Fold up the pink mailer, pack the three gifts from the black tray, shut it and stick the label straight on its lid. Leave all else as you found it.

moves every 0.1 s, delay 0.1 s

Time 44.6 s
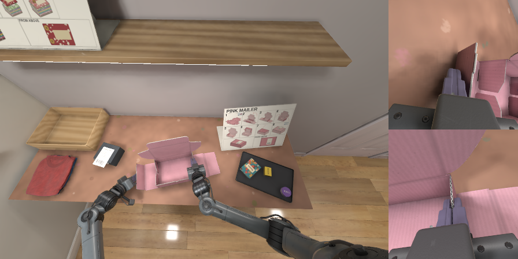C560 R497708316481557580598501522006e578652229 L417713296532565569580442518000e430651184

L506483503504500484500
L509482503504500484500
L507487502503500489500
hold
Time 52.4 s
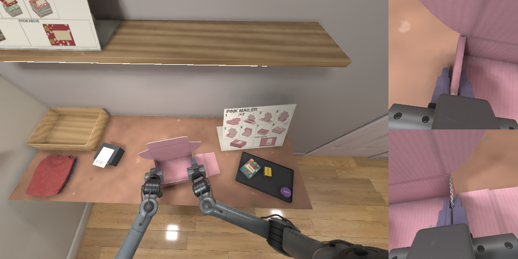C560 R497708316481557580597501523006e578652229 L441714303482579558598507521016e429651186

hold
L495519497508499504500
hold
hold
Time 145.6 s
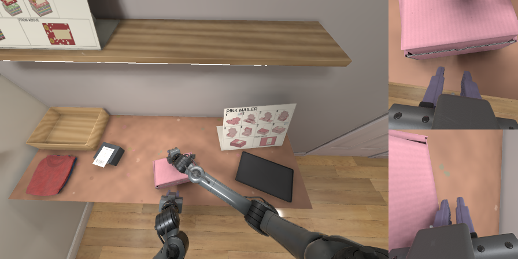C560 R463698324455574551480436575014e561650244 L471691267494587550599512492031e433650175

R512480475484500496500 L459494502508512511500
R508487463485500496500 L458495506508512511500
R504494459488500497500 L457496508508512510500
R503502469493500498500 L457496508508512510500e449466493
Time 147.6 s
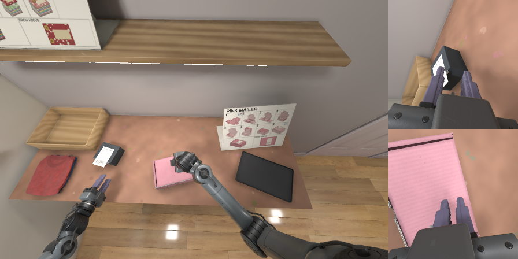C560 R473690309465590527490468594014e556652230 L381690288509538592523589461031e374607172

R516495518491514498500 L463507513508512510500
R515494518491514499500 L462507513507511511500
R515495518491514499500 L464506512507511510500
R515495518491514498500 L470506509506509508500
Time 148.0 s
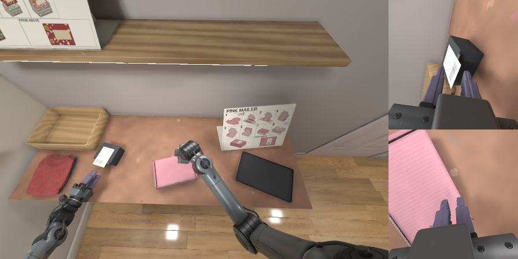C560 R480688317472594520511482598014e549651233 L364693294520529593501595470031e377614180

R514495517492513498500 L479504507504506506500
R511495513494510499500 L490502503
R508497508495507499500 L497500500500500501500
R505499504
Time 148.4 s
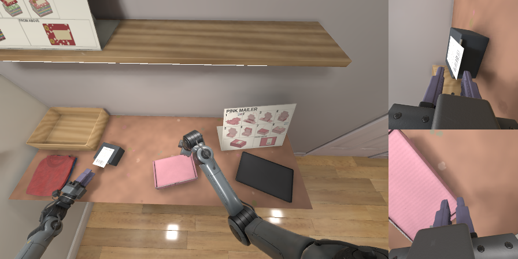C560 R486686323477596514527493596014e545649238 L357695296526526593493597475031e380619190

hold
hold
L502504509
L505508518
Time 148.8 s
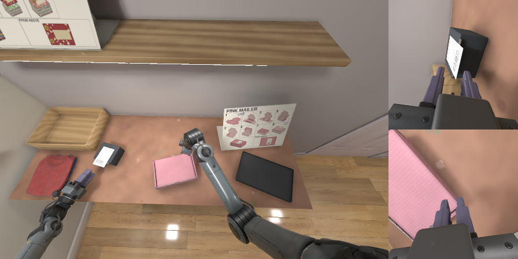C560 R486686324478597513529494596014e544648240 L357695296525526593493597475031e379619190

R500500501 L508509524
R500500500500501500500 L506507524
L504504519
R500500500500500500500 L503502513
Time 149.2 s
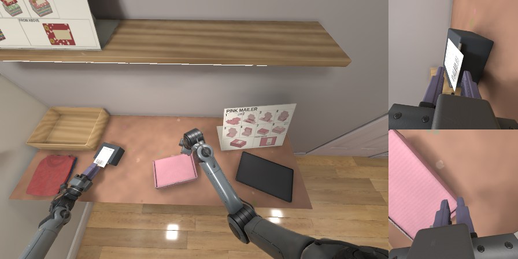C560 R486686324478597513530494595014e544648240 L360698306526526593493597475031e383623199

L502501506
hold
hold
hold
L500500500500500500469
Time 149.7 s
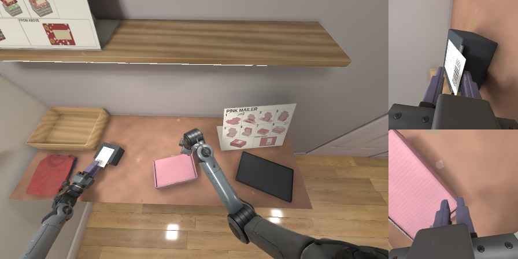C560 R486686324478597513529494595014e544648240 L360699309526526593493597475031e384624202

hold
hold
hold
hold
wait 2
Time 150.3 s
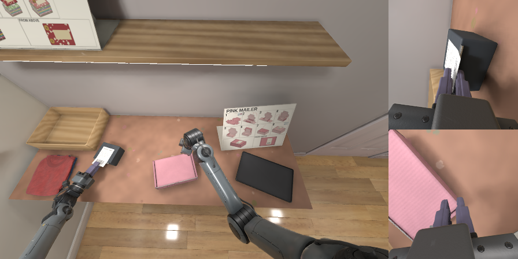C560 R486686324478597513529494595014e544648240 L360699309526526593493597475002e384624202

hold
hold
hold
L499493497
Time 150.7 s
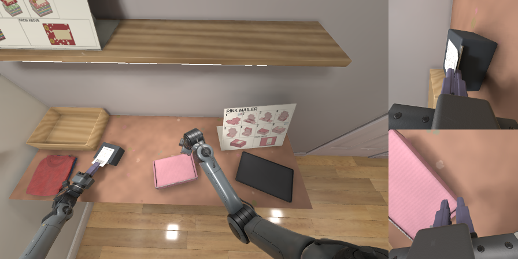C560 R486686324478597513529494595014e544648240 L360699309526526593493597475000e384624202

L498484493
L497473486
L500465483
L511471485500498500500
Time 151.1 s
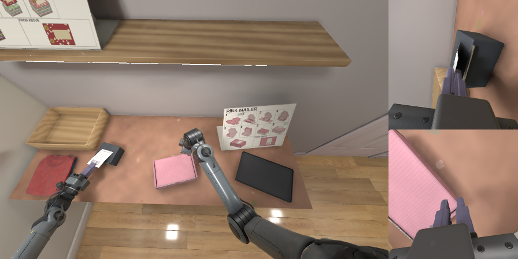C560 R486686324478597513529494595014e544648240 L360690305525526593493596475000e379618194

L525483490501497500500
L541493494501496500500
L548498497500494500500e499496486
L551501497500493499500e502501490
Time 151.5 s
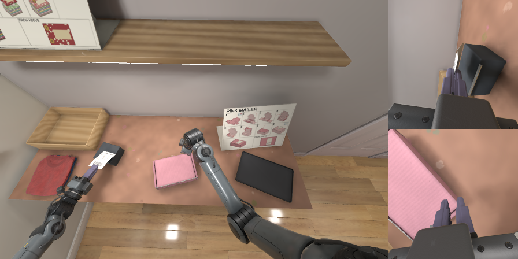C560 R486686324478597513529494595014e544648240 L373683300520526594493597475000e374610182

L552502496501494499500
L552502496501494500500
L551501497500493500500
L551501497500494500500
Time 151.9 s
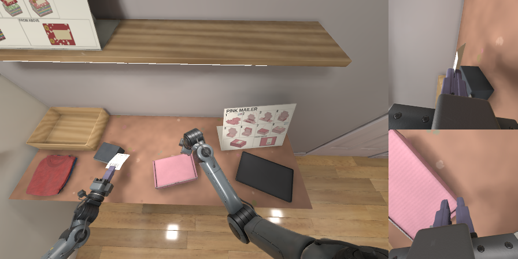C560 R486686324478597513529494595014e544648240 L395684299510526596497597474000e376613178

L551501497500494500500
L551501497500494500500
L552502496500494500500
L551501496501493500500
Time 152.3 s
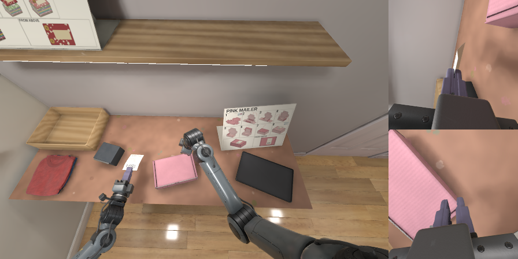C560 R486686324478597513529494595014e544648240 L418684297501526597499597474000e384622176

L551502496501493500500
L552501497500494500500e537531504
L552501497500494500500e541530505
L551501497500493500500e547529504
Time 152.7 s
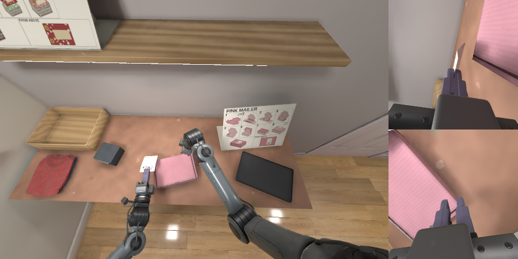C560 R486686324478597513529494595014e544648240 L441684296491526596501597474000e399636176

L551502495500493500500e551527504
L552501496500494500500
L550501496500494500500
L543501497500494500500
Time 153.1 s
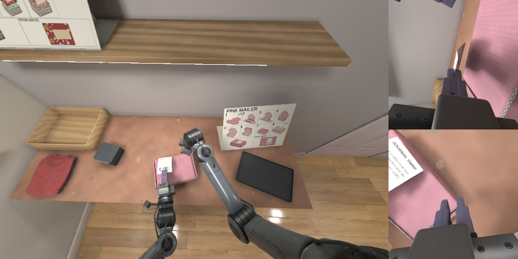C560 R486685324478597513529494595014e544648240 L463684294482526595504597475000e421648178

R498500499 L534503498500496500500
R490502495500504500500 L519509502500498500500
R480504489500509500500 L506515503
R471505484500513500500 L501519501
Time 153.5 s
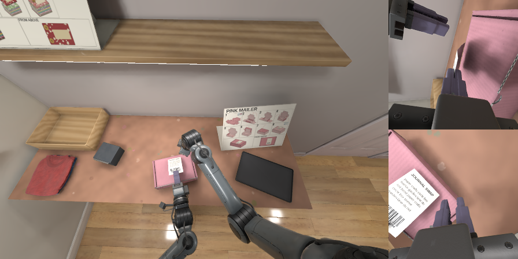C560 R483686322478597514534494594014e544648240 L476687294477526594506597475000e438652180

R467506482500514500500 L501520497500500500500
R475508486500511500500 L500517496
R486509492500506500500 L500512496
R494513496 L501506498
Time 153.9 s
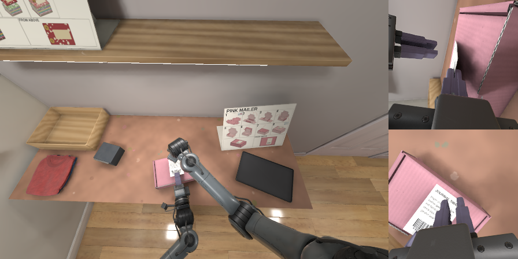C560 R472689316482597518549494587014e545648242 L476695293477526594505597475000e441652181

R498515498
R499510499500500501500
L500500500
R500500500500500500500
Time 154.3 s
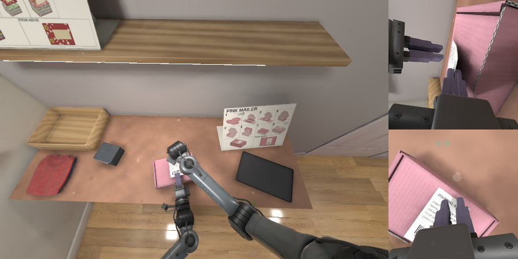C560 R470694315481597518551494586014e545648242 L476696292477526594506597475000e441652181

hold
hold
hold
L500497499
L500495498
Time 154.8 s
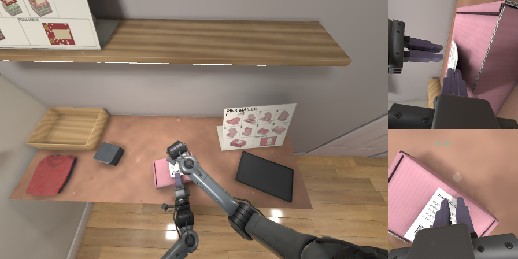C560 R471694315481597518551494586014e545648242 L476696292477526594506597475000e441652181

L501497496
L502500495
L501503496
L500504498
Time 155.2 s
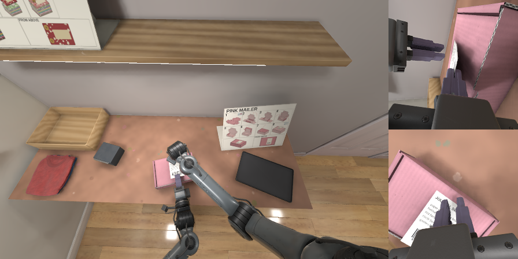C560 R471694315481597518551494586014e545648242 L477695290477526594506597475000e441652179

hold
hold
hold
R500505500
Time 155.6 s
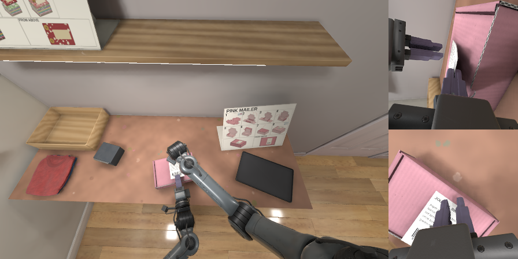C560 R471694315481597518551494586014e545648242 L477696290477526594506597475000e441652179

R500510500
R500513500e496499496
R500513500
R500510499
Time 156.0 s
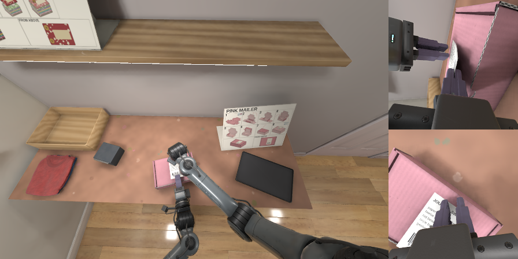C560 R471698315481597518550494586014e544648241 L477696290477526594506597475000e441652179

R500506500
R500505500
hold
hold
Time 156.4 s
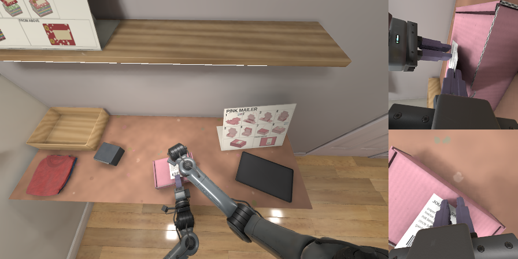C560 R470700315481597518550494586014e544648240 L476696290476526594506597475000e441652179

L501500499500500500514
hold
hold
hold
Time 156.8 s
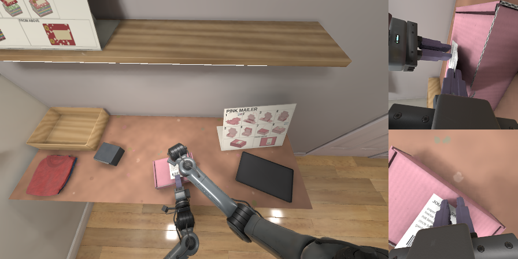C560 R470700315481597517550494586014e544648240 L476696290476526594506597475000e441652179

hold
hold
hold
hold
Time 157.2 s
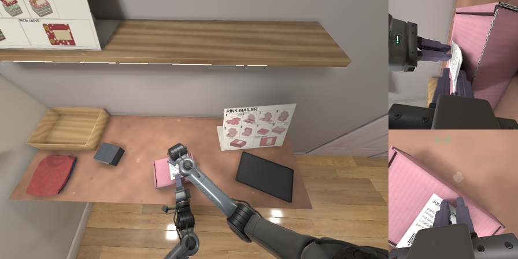C560 R470700315481597517550494586014e543648240 L477696290477526594506597475014e441652179

L500499497
L502497490
L503496483
L502495478
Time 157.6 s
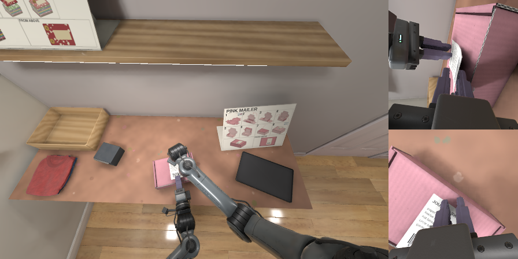C560 R470700315481597517550494586014e543648240 L477695287477526594506597475014e441652178

L495495477e489497487
L484497477
R501502500 L472497479
R501497499 L465497478
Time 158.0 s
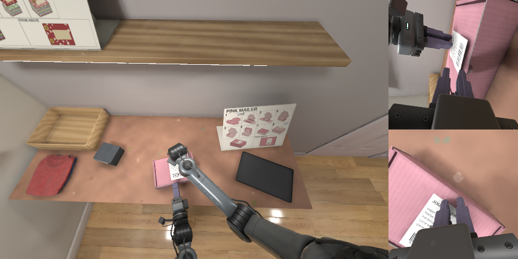C560 R470699315481597517550494586014e543648240 L473693277477526594506597475014e436650171

R502493493 L461494480
R504492484 L460491483
R505496480 L458488486
R505503482 L458486489
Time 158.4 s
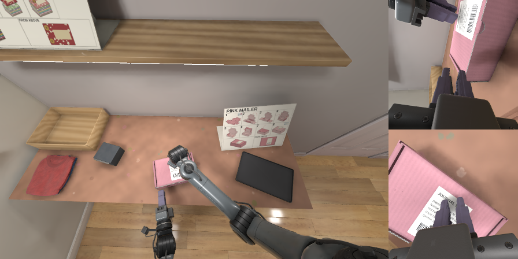C560 R472697310481597518551494586014e546649239 L456690269477526594506597475014e421644163

R503508487 L461487492e465480495
R501510494 L468489493
R500509499 L480493496
L492498498
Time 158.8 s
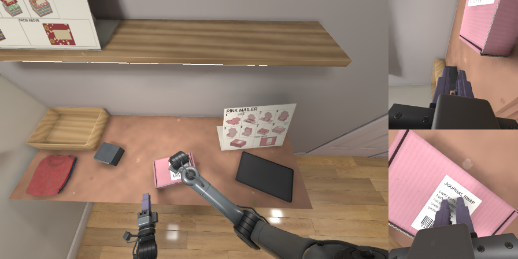C560 R473700306481597518551494586014e550651235 L440685265477526594506597475014e405635160

R501502500 L498500499
R501497499
R502494493
R504493485
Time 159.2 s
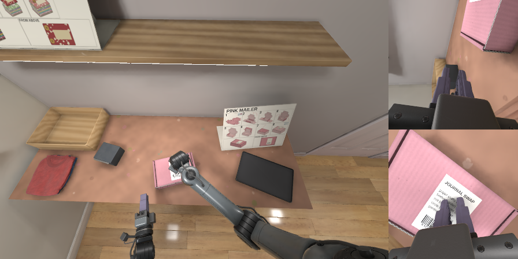C560 R473699305481597518551494586014e550651235 L439685265477526594506597475014e403634160

R505497480
R505503481
R503507487
R501509494
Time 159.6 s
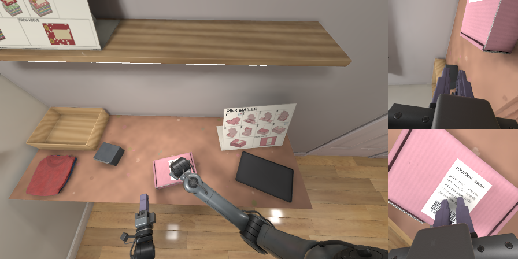C560 R475699298481597518550494586014e555652232 L439685265477526594506597475014e403634160

R500508499
R500504500
L500500500
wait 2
R499495501502503503540 L499497499500500500540
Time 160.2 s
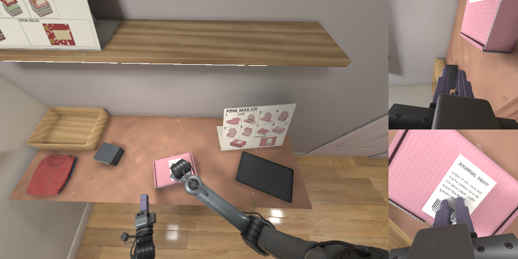C560 R475700297481597518551494586014e556652231 L439685265476526594506597475014e404634160

R499484502504506507540 L497494497500500500540
R504474501506508511540 L496492496500500500540
R513471499507509513540 L496490496500500500540
R527473497508510514539 L497490495500500500533
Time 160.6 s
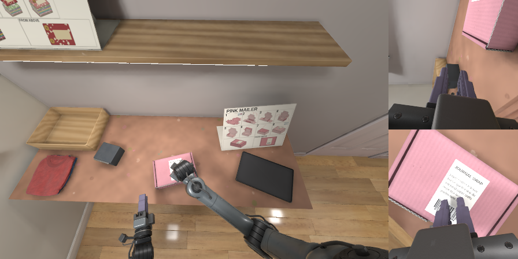C560 R476694297474593524558495582021e559653227 L438682264476526594506597475027e402633159

R537477495507510513500 L497490495
R537482495506509511500 L497492495
R529486496505507509500 L497493497
R517492498503504505500 L498496499
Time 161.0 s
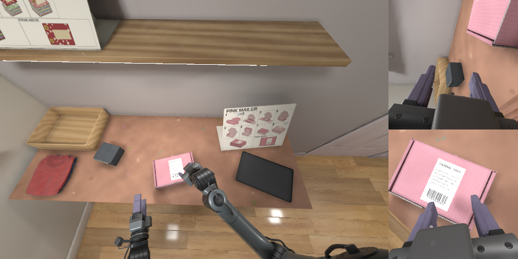C560 R489683295461584539569499572060e570652208 L437678262477526594506597475060e399630157

hold
hold
hold
hold
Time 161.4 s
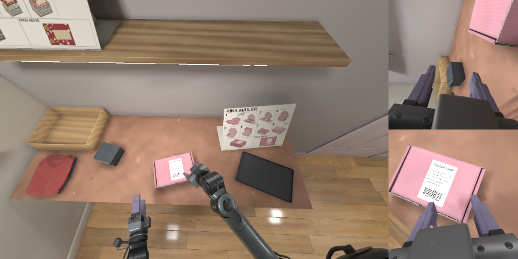C560 R494681295459581542572500570060e570650200 L436677262477526594506597475060e399629157

hold
hold
hold
hold
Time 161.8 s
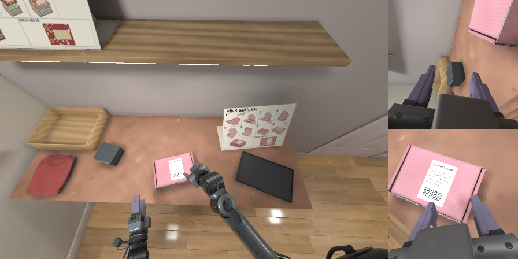C560 R494681295459581542572500570060e571650200 L436677262476526594506597475060e399629157

hold
hold
hold
hold
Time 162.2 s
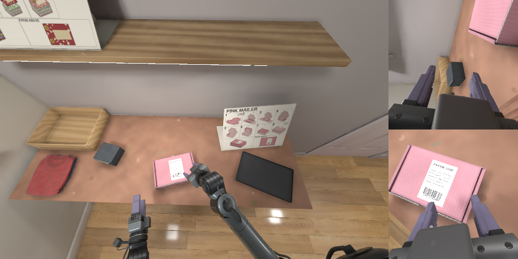C560 R494681295459581542572500570060e571650201 L436677262476526594506597475060e399629157

done
